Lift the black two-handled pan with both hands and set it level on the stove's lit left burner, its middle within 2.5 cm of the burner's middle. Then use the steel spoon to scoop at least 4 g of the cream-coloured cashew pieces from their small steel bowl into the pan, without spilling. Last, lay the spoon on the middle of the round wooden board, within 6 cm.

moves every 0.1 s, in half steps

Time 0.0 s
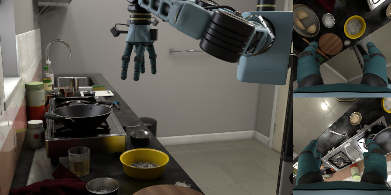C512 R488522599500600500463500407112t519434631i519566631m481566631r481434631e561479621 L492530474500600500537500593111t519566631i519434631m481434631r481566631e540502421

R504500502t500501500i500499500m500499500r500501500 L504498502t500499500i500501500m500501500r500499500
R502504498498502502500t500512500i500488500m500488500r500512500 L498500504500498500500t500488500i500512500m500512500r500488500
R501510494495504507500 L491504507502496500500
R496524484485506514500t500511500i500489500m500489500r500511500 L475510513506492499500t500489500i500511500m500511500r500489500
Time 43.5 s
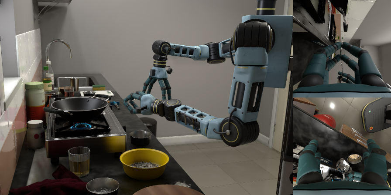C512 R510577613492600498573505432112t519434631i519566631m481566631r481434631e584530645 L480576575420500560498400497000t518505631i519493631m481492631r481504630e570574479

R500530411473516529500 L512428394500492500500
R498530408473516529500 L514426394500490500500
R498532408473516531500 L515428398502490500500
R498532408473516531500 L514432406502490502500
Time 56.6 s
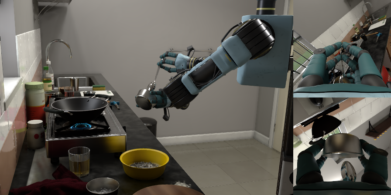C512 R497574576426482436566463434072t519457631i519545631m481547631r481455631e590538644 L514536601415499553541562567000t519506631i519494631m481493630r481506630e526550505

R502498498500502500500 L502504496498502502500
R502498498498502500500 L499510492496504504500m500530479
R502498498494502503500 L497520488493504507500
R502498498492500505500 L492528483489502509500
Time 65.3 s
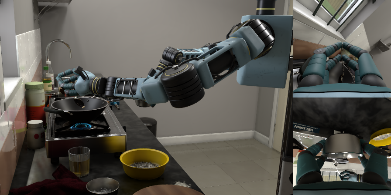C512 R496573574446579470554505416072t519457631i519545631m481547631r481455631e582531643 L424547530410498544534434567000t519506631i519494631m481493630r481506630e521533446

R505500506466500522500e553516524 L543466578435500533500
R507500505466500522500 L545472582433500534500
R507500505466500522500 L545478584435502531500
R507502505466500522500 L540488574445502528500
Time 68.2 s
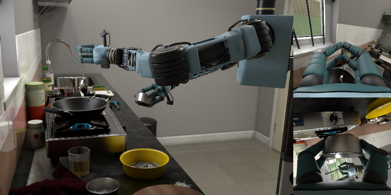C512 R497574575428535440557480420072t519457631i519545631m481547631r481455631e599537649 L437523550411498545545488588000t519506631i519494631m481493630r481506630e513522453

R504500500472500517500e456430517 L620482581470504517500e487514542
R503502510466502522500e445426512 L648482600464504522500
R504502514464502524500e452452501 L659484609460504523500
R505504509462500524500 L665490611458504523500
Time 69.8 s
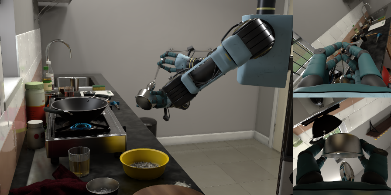C512 R497574576425481437565463434072t519457631i519545631m481547631r481455631e587535644 L514537601416498554541563566000t518506631i519494631m481494630r481506630e526549504

R502500500492500505500 L492532481489502505500
R502498498492500505500 L492532481487500508500
R502498498491500507500 L490532479487500508500
R502500498492500505500 L489530475
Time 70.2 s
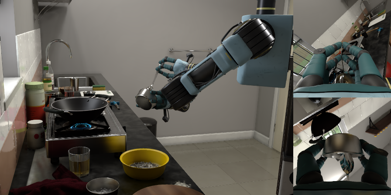C512 R497574577426475438567462436072t519457631i519545631m481547631r481455631e587537643 L513542598416499555538570561000t518506631i519494631m481494630r481506630e525550500

R502500498492500505500 L487522473
L485510470509498493500e491502471
R502498496496500502500 L482498466523498485500e490504467
L480490462534500480500
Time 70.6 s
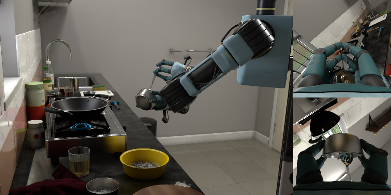C512 R497574576426472438567461437072t519457631i519545631m481547631r481455631e586539642 L510544594416499554540566564000t518506631i519494631m481494630r481507630e523550495

R502498498502500500500 L477488458540500477500
R502498498508500495500 L477492458540500475500m500526482r500473483
R502496498513500492500 L477498460540498475500
R502496498519500488500 L480504464538498476500
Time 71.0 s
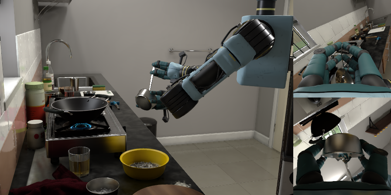C512 R497574576426477437566462435072t519457631i519545631m481547631r481455631e587538643 L505543587416499554549540578000t518505631i519494631m481494630r481507631e524553487

R502494500523500485500 L482506466540498477500e508510461
R502494498530500483500 L482506466540500475500e506506459
R502494498536500478500 L480504464542500475500
R500492496545500473500 L477498458545500473500
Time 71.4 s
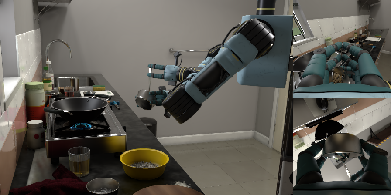C512 R497574576424497435562467429072t519457631i519545631m481547631r481455631e589532647 L502544581415498553553513584000t518506631i519494631m481494630r481506630e525554480

R498490496551500468500 L475496453547498471500
R499488494547500471500 L477498456541498473500
R504488483540496475500e539530504 L482500462536500478500
R505490487534496478500 L484502468530500481500
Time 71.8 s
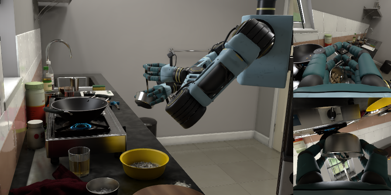C512 R496574575425524438558476422072t519457631i519545631m481547631r481455631e594528651 L498543575415497553552487584000t518506631i519494631m481493630r481506630e527555472

R504492496534498478500 L485504470530500481500m500528481r500475484
R498492504542502475500 L480508464536500476500m500529481r500477485e508498461
R494492503545504473500 L477510460538500476500
R494492499540504477500 L480510464534500478500
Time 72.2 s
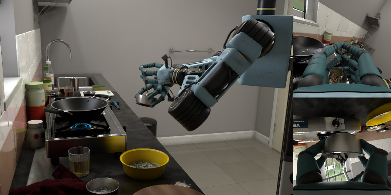C512 R497574575432548445556486418072t519457631i519545631m481547631r481455631e597538648 L495543569415498552550465579000t518506631i519494631m481493630r481505630e528555465

R496492498530504483500 L487510473524500483500
L494506487515500490500
hold
hold
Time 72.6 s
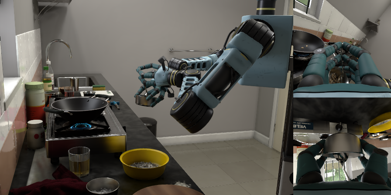C512 R497574575435560453554493416072t519457631i519545631m481547631r481455631e594537647 L492544565415498552547452574000t518506631i519494631m481493630r481505630e530555461

hold
hold
hold
hold
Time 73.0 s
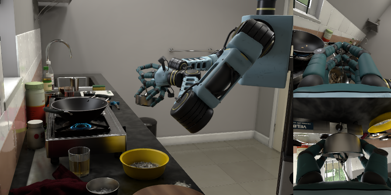C512 R497574575435560453554493416072t519457631i519545631m481547631r481455631e594537647 L492544565415498552547452574000t518506631i519494631m481493630r481505630e530555461

R500496496
hold
hold
hold
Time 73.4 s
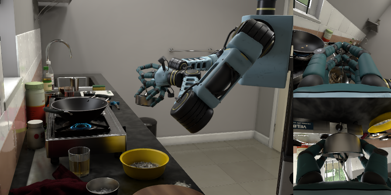C512 R497574575435560453554493416072t519457631i519545631m481547631r481455631e594537647 L492544565415498552547452574000t518506631i519494631m481493630r481505630e530555461

hold
hold
hold
hold
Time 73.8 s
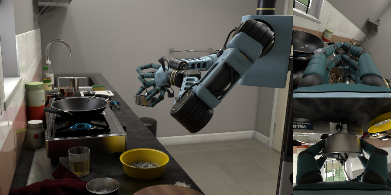C512 R497574575435560453554493416072t519457631i519545631m481547631r481455631e594537647 L492544565415498552547452574000t518506631i519494631m481493630r481505630e530555461

hold
hold
hold
hold
